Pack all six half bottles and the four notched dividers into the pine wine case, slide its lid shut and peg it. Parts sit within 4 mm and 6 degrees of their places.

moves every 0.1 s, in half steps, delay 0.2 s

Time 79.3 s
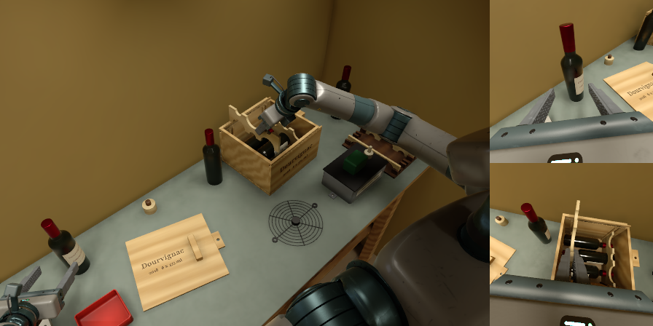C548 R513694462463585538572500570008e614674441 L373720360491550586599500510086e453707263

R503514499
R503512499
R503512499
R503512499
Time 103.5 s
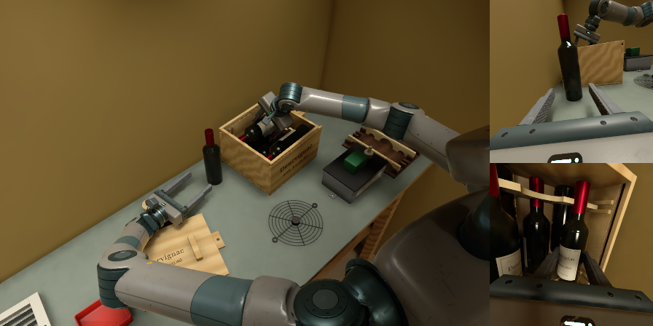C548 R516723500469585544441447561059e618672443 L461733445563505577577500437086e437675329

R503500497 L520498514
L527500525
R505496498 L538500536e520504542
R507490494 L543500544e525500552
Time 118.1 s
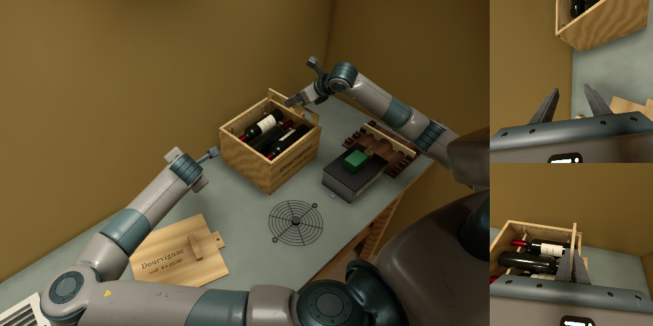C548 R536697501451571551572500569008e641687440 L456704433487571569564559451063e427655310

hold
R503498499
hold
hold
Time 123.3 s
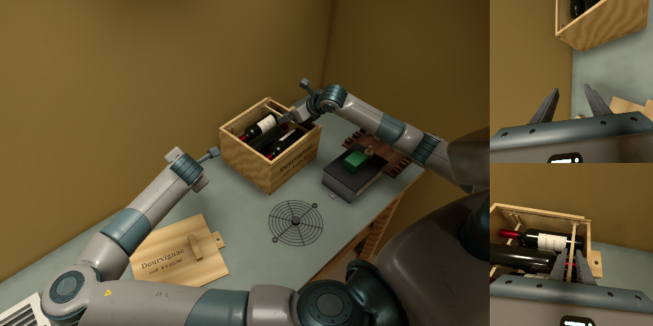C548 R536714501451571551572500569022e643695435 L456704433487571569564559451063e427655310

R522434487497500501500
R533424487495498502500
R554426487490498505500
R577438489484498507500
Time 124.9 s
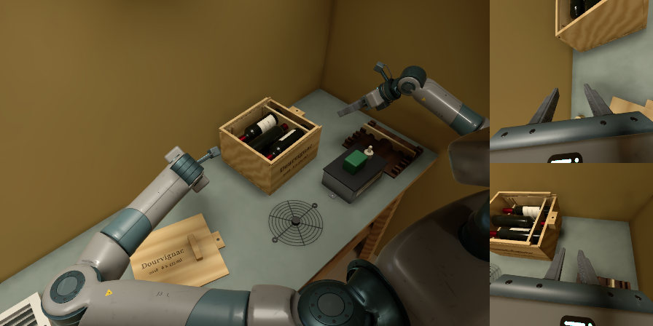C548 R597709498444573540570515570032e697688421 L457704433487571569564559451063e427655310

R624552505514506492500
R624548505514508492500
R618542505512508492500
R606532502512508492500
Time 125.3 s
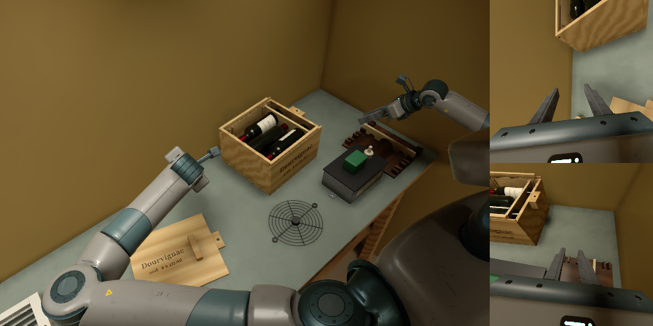C548 R616718499448572546572508569032e713683409 L457704433487571569564559451063e427655310

R581520501509508493500
R554512499
R528504500
hold
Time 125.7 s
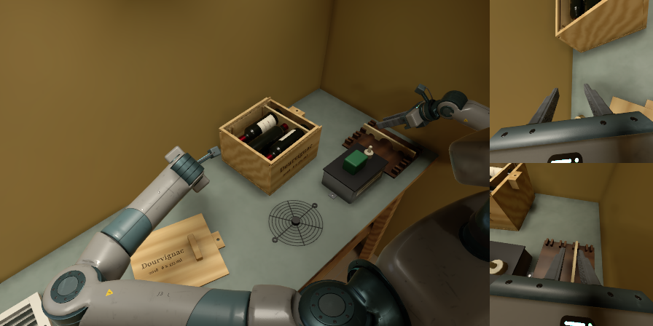C548 R633723500453571553575501566032e722677401 L457703433487571569564559451063e427655310

hold
hold
R500498496
hold
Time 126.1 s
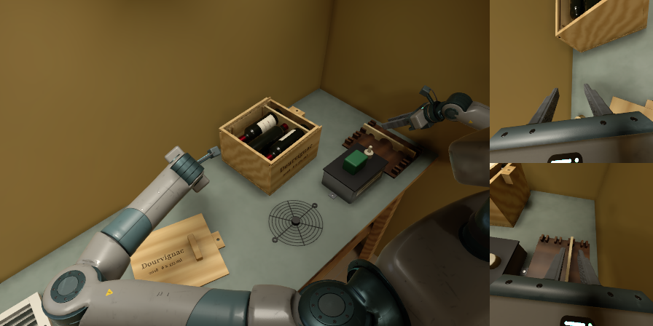C548 R635724500454571553576501565032e723676401 L457704433487571569564559451063e427655310

R499502497
R500508500
R497522503
R493538506
R490552509
R489560511
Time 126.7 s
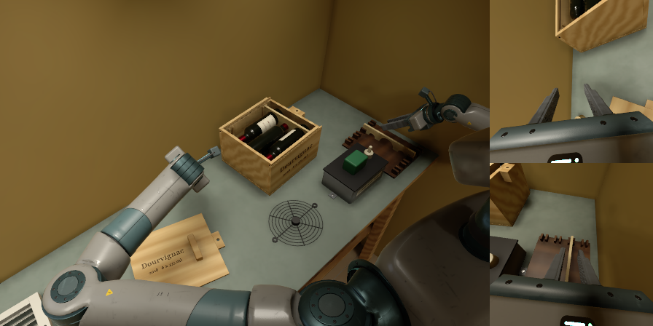C548 R634728501454571553576501565032e722678401 L457704433487571569564559451063e427655310

R488558508503500499500
R491550507
R494536504
R495522502
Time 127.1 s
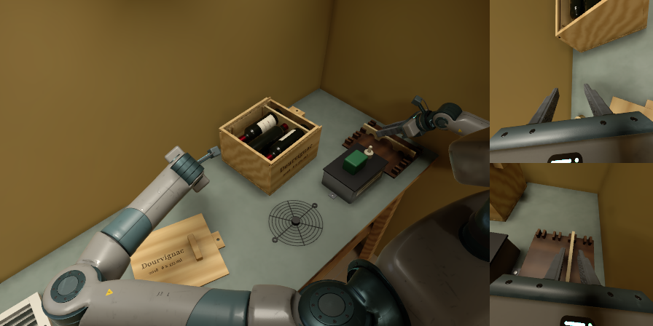C548 R633738503454571553576500565032e718686401 L457704433487571569564559451063e427655310

R497512501
hold
R501500498
hold
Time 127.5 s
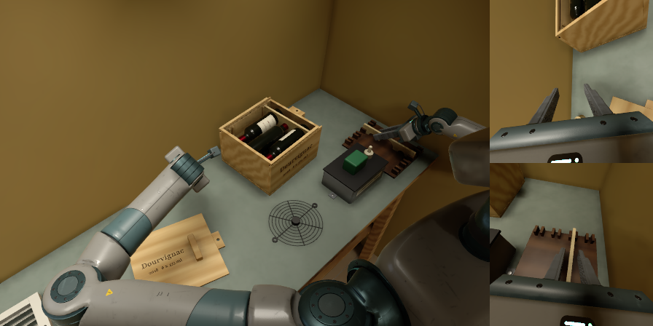C548 R632741504454571554576500565032e717688401 L457704433487571569564559451063e427655310

R499498497500500500468
hold
hold
hold
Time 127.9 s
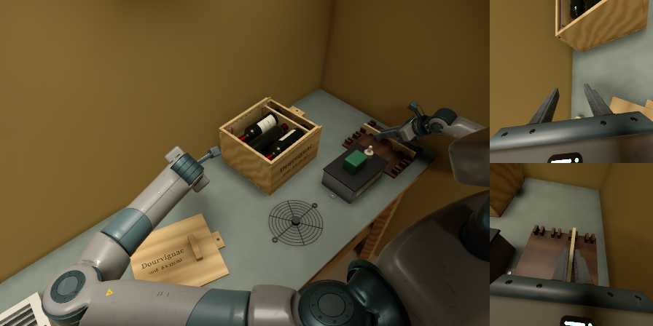C548 R632741504454571554576500565008e717688401 L457704433487571569564559451063e427655310

hold
hold
hold
hold
R498498495
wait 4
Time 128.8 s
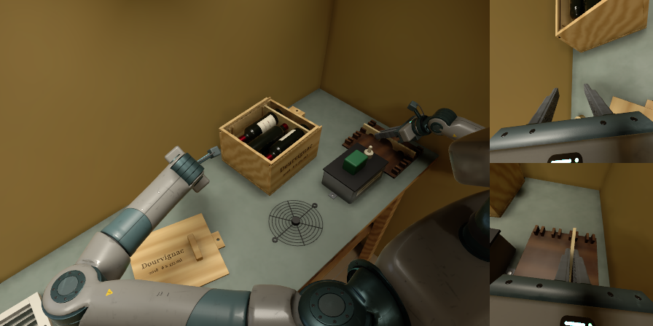C548 R632741504454571554576500565008e717688401 L457704433487571569564559451063e427655310

R499492497
R499482497
R499466497
R497450497
R491434496499500502500
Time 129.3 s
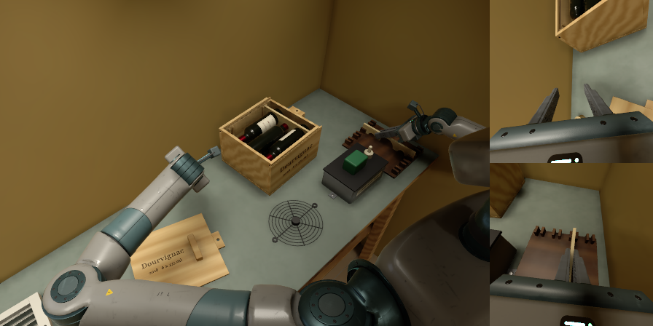C548 R632739504454571554576500565008e717687402 L457704433487571569564559451063e427655310

R479424498497500503500
R459422501492498503500
R437422503489498506500
R414422506487500506500
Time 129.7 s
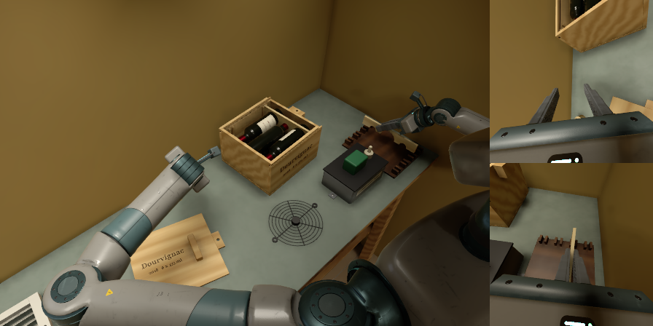C548 R627726504453571552575503566008e717684404 L457703433487571569564559451063e427655310

R401420507487500506500
R393422506490502505500
R390422507492504503500
R391424505496508500500
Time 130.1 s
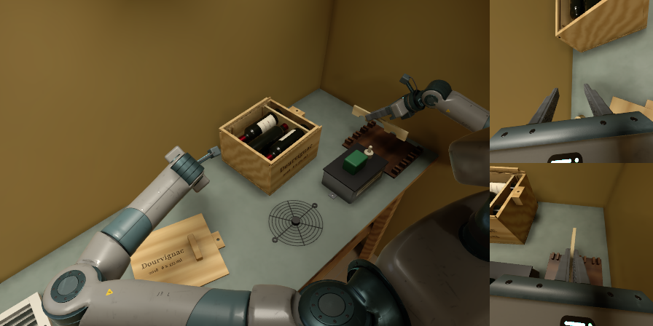C548 R613715505451573547576509565008e705686415 L457704433487571569564559451063e427655310

R395424507501510498500
R394426508506514496500 L501498498
R398428510511518494500
R405432508514520492500
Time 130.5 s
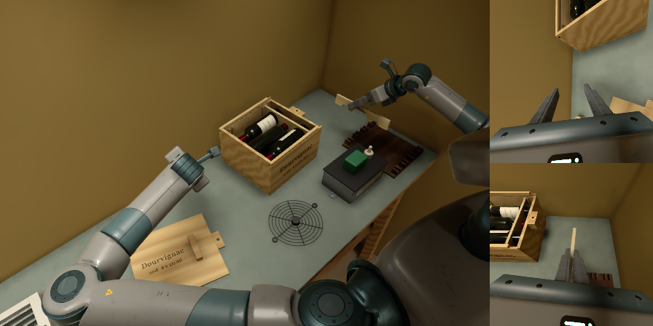C548 R594703507454574549579509561008e688687427 L457704433487571569564559451063e427655310

R415440508516520493500
R436454505512516496500
R458468503510512497500
R478482500
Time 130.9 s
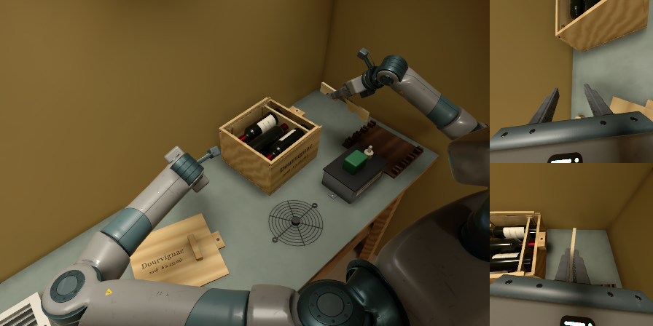C548 R579692508463572559586502552008e671685435 L457704433487571569564559451063e427655310

hold
hold
hold
hold
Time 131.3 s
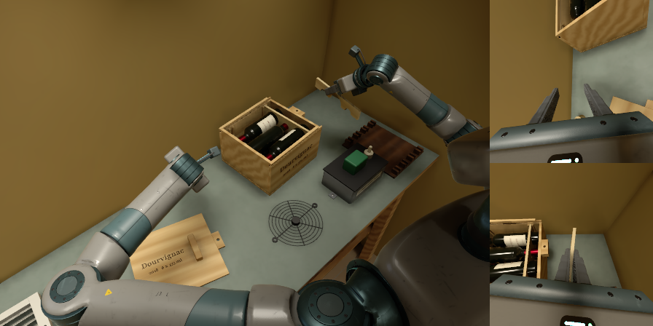C548 R576691509465571562587500549008e667685437 L457704433487571569564559451063e427655310

hold
R503498499
R503500499
hold
hold
R503498499
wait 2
B499504504
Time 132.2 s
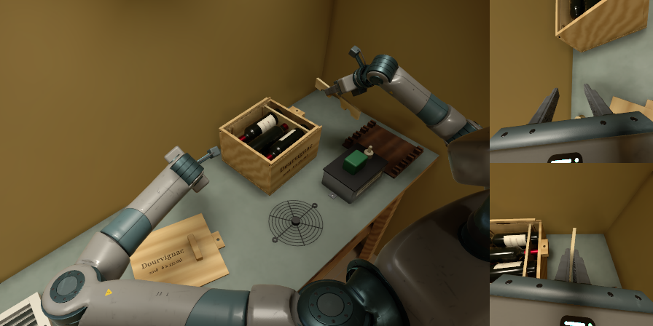C548 R576691509465571562587500549008e667685437 L457704433487571569564559451063e427655310

B497515517
B494530534
B490544549
B488552557
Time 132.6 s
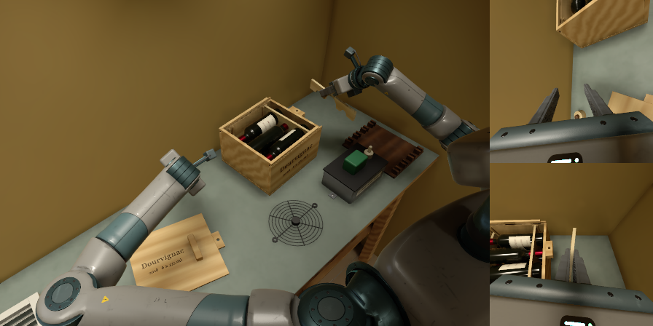C548 R563692506461571559584501554008e656685436 L447703424483571568566560454063e422655298

B487553559
L504496497502500501500 B489547553
B491536541
B495521524
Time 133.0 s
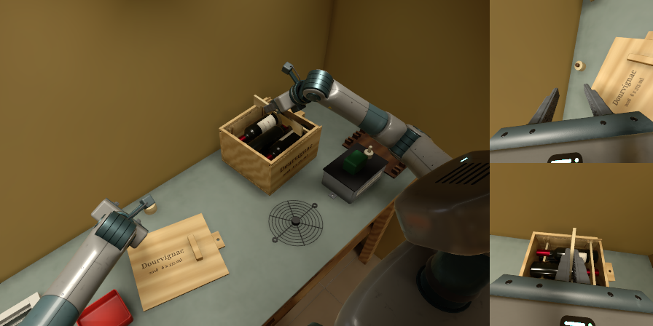C548 R505690477452571552573499568008e615685430 L406704376472570565574559468063e408655255

R513504509499500502500
hold
hold
hold
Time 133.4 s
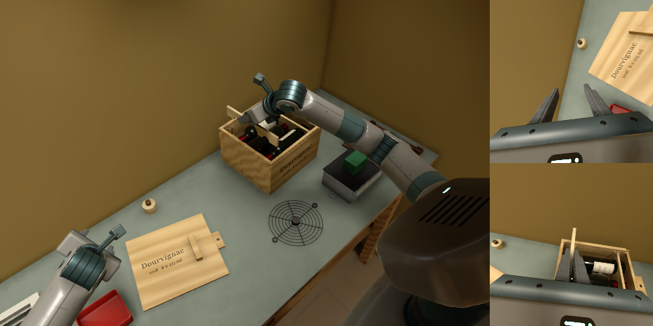C548 R500691475451571551572500570008e606685428 L404704371470571564574560469063e406655244

hold
L499498492
hold
hold
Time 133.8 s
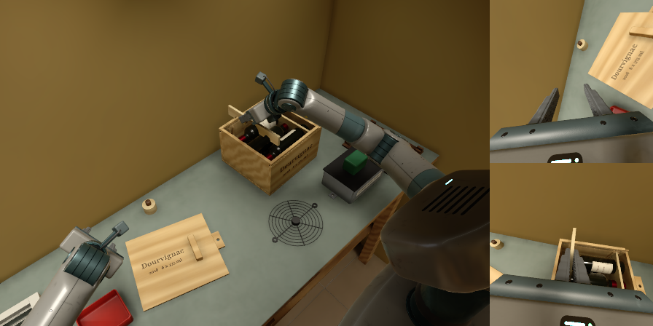C548 R499691474451571551572500570008e606685428 L403704370469571564574560470063e406655244

hold
hold
hold
hold
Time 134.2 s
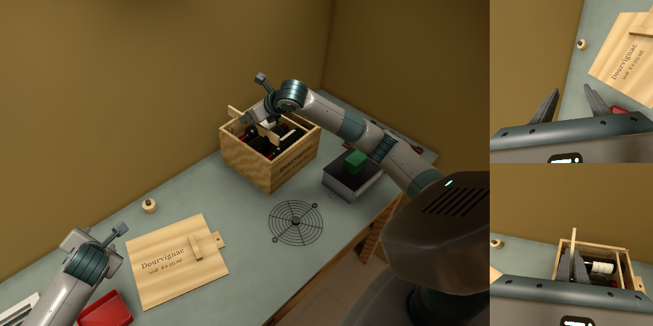C548 R499691474451571551572500570008e606685428 L403704370470571564574560469063e406655244

R501500498
R501504498
R501510498
R502512497
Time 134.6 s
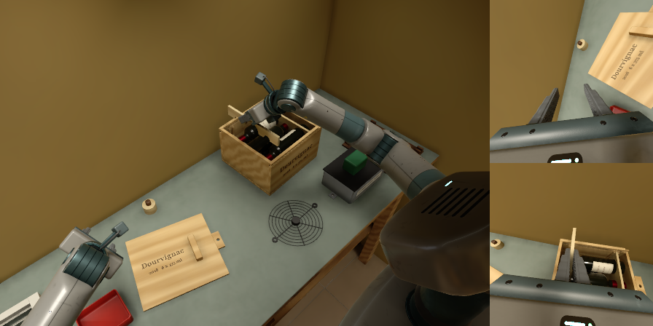C548 R499691474451571551572500570008e606685428 L403704370470571564574560469063e406655244

R504512498
R504512498
R503512500
R503512500
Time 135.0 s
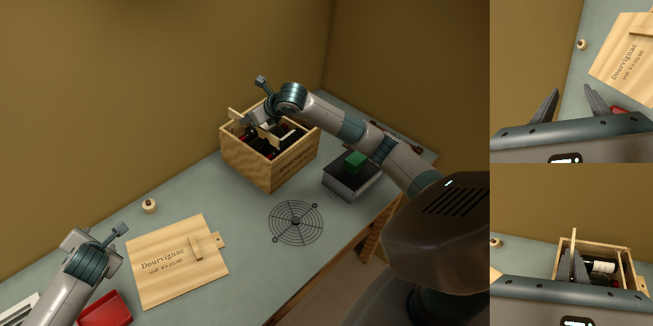C548 R499694474451571551572500570008e606687427 L403704370470571564574560469063e406655244

R503512500
R504512498
R504512498
R504512498
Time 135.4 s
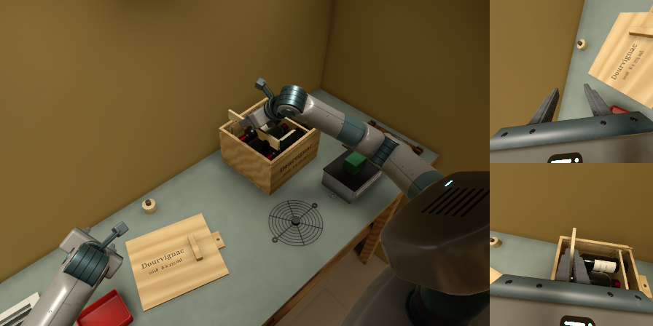C548 R500696474451571551572500570008e607688426 L403704370470571564574560469063e406655244

R503512500
R503512500
R503512500
R503514500
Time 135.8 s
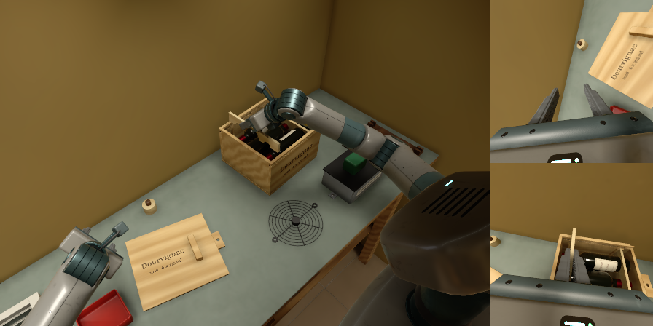C548 R500698474451571551572500570008e608689426 L403704370470571564574560469063e406655244

R503514500
R503512500
R501512498
R501512498
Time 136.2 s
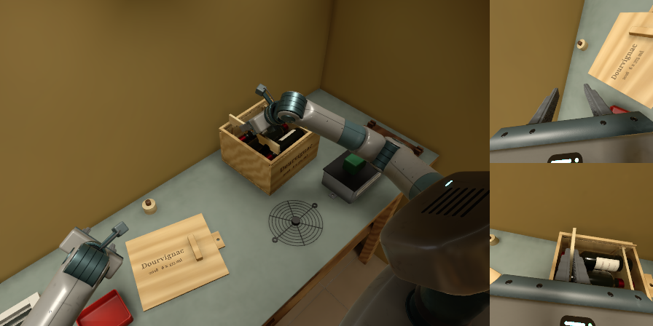C548 R500701474451571551572500570008e609690425 L403704370470571564574560469063e406655244

R501512498
R502512497
R502512497
R504512498
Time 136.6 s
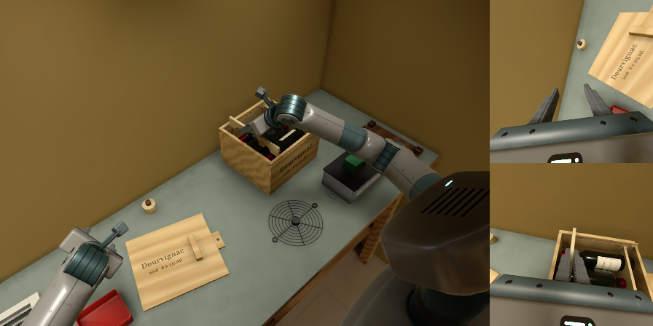C548 R500704474451571551572500570008e609691425 L403704370470571564574560469063e406655244

R503512500
R503512500
R501512498
R501512498
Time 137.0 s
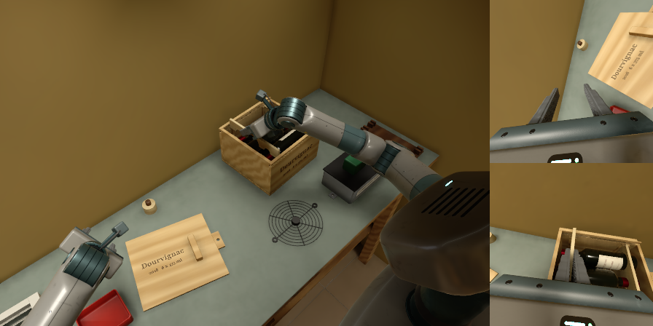C548 R500706474451571551572500570008e610692424 L403704370470571564574560469063e406655244

R501512498
R501512498
R501512498
R501512498
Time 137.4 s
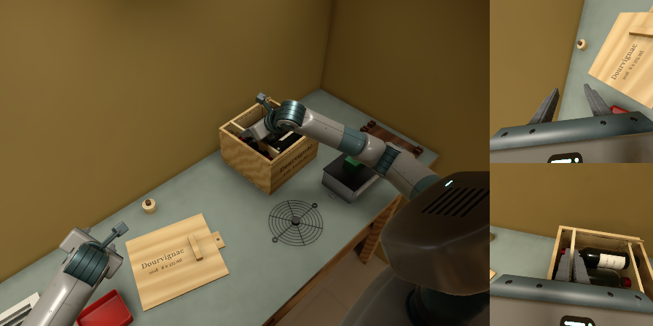C548 R500708474451571551572500570008e610693423 L403704370470571564574560469063e406655244

R501514498
R501512498
R501512498
R501512498
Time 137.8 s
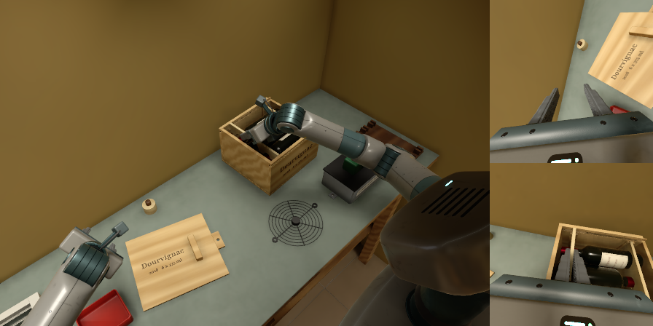C548 R500711474451571551572500570008e610695423 L403704370470571564574560469063e406655244

R501512498
R504512498
R504512498
R504514498
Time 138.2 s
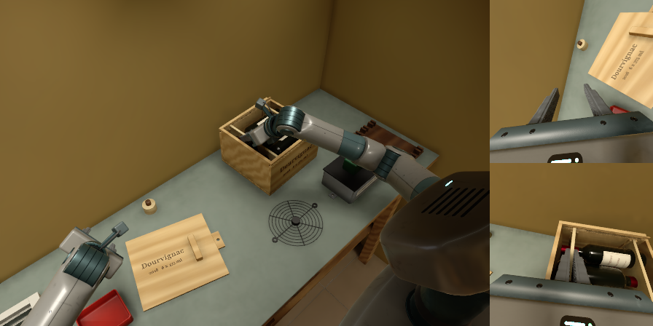C548 R500714474451571551572500570008e611696422 L403704370470571564574560469063e406655244

R501510498
R501506498
hold
hold
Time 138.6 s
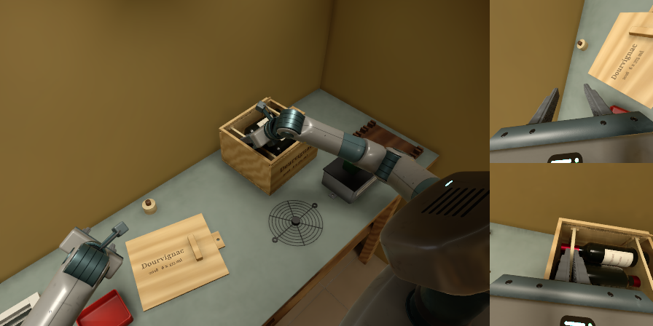C548 R500715474451571551572500570008e611697421 L403704370470571564574560469063e406655244

hold
R501498498500500500514
R500496497
R501492496
R505482494
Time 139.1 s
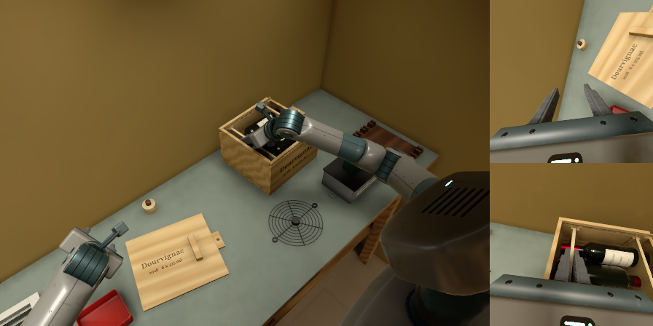C548 R500716474451571551572500570022e611697421 L403704370470571564574560469063e406655244

R510466490
R514450488
R513432485499498502500
R516422482496494505500
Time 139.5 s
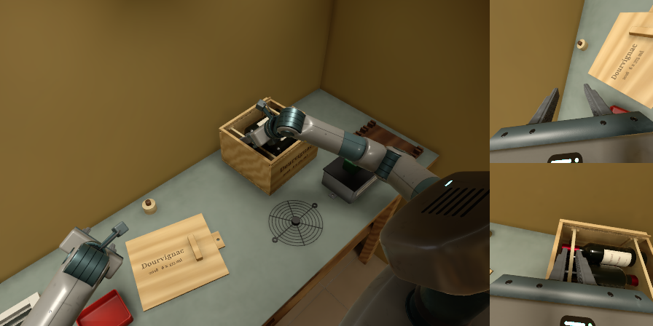C548 R501711473451571551572500570022e611695422 L403704370470571564574560469063e406655244

R513418475494486508500
R516426467489480512500
R516434457485472517500
R519442447482466519500
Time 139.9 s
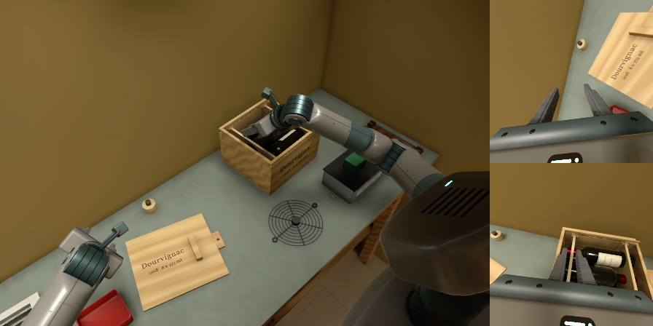C548 R503698469445570545567505574022e615690425 L403704370470571564574560469063e406655244

R519448437479464519500
R519448430474464518500
R516446420471464516500
R513442411469466512500
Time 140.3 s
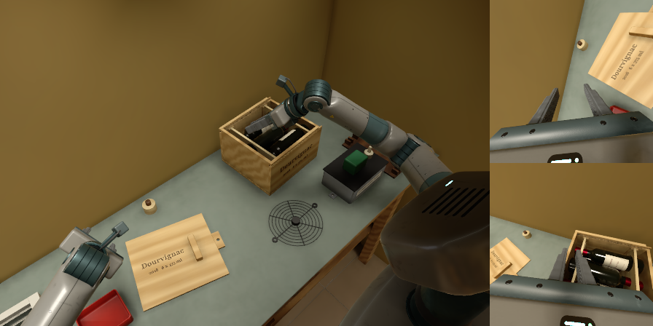C548 R506688458429567522548523585022e624687425 L403704370470571564574560469063e406655244

R508442400465468507500
R503440391464470501524
R495442380462476495500
R488446370461480486500
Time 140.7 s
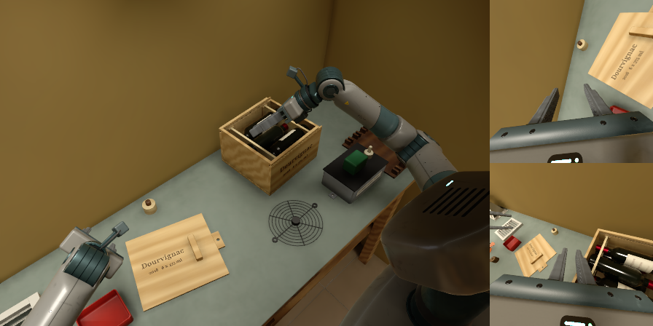C548 R507679441425566495531542586045e626683426 L403704370469571564574560469063e406655244

R480456367462488477500
R472464368467494471500
R464476375471502464500
R458484381475506462500
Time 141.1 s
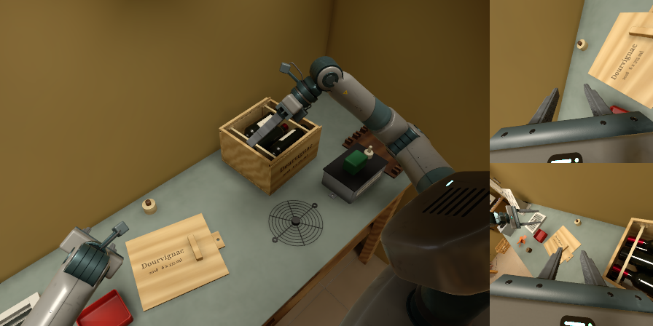C548 R504672422433571477530554578046e614679430 L403704370469571564574560469063e406655244

R455496388479512460500
R450506395485516459500
R446518404492520460500e386446504
R446530411497522460500e386446497
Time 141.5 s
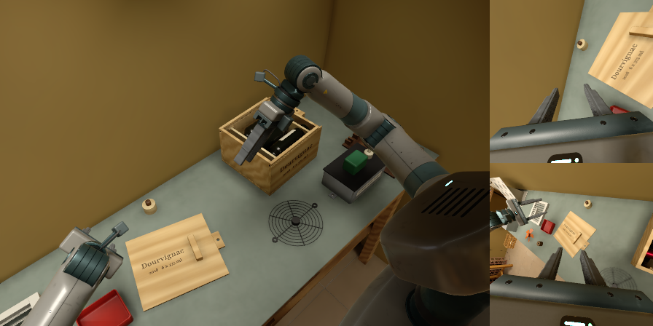C548 R496671403449581471548555569046e594672432 L403704370469571564574560469063e406655244

R443542419503524462500e396440494
R442552426507526463500e392444486
R440564437513528468500e389450476
R438576445518528471500e392450471
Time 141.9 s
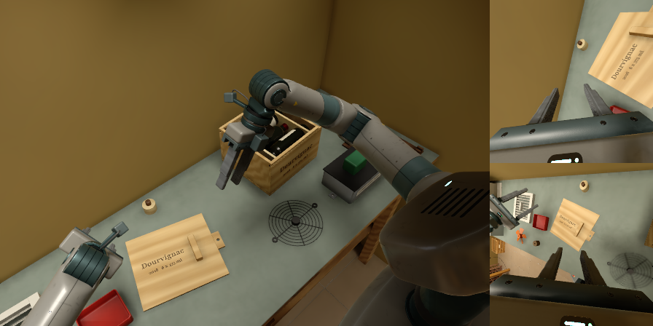C548 R486678388466591477568541561046e575661432 L403704370469571564574560470063e406655244

R440586457526528477500e397464465
R445592467532526483500
R449596478537524490500e412488458
R452598488541522495500e419484459
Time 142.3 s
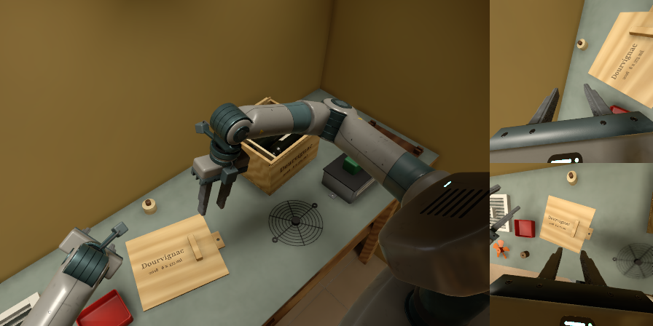C548 R475692380478597494582521552046e558655426 L403704370470571564574560470063e406655244

R457598498543518499500
R462596505544516504500
R466594510544512507500
R471588513545510510500
